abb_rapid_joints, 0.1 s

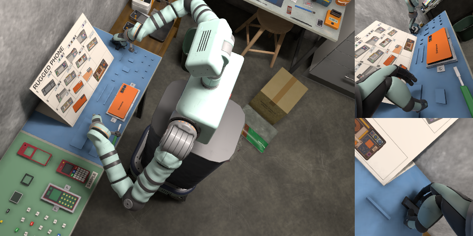R joints 46 59 -71 98 41 -57 87, 503 -259 804, 0 0 -100, 100 1 0, 8, tips 14 25 90, 15 53 91, 5 37 54. L joints 9 45 -20 122 -151 79 147, 375 197 863, 0 0 -100, -65 76 0, 45, tips 12 -11 104, 18 -68 106, 4 -69 106. Torso joints 295. Base. Camera 80 625 2297, -1 -40 -92, -91 -38 17
T_ROB_R: MoveAbsJ [46.5,58.9,-70.6,97.9,41.2,-56.6,87.3], vmax, fine, tool0;
T_ROB_R: g_MoveTo 7.6;
T_ROB_R: Set_thumb [14.4,24.8,89.9];
T_ROB_R: Set_index [15.1,52.7,91.0];
T_ROB_R: Set_middle [5.3,37.3,54.1];
T_ROB_L: MoveAbsJ [9.0,45.0,-20.3,122.0,-150.6,78.6,147.0], vmax, fine, tool0;
T_ROB_L: g_MoveTo 45.2;
T_ROB_L: Set_thumb [12.3,-10.5,104.2];
T_ROB_L: Set_index [17.9,-68.2,105.8];
T_ROB_L: Set_middle [3.7,-68.5,105.8];
Set_torso [294.8];
Set_base [0.0,0.0,0.0];

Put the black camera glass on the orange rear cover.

T_ROB_R: MoveAbsJ [46.8,59.6,-70.4,98.8,41.9,-57.1,87.3], vmax, fine, tool0;
T_ROB_R: g_MoveTo 0.0;
T_ROB_R: Set_thumb [14.5,27.5,88.7];
T_ROB_R: Set_index [15.6,49.5,89.8];
T_ROB_R: Set_middle [5.3,37.3,54.0];
T_ROB_L: g_MoveTo 45.0;
T_ROB_L: Set_thumb [12.4,-10.5,104.1];
T_ROB_L: Set_index [17.6,-68.6,105.3];
T_ROB_L: Set_middle [3.7,-68.3,105.8];
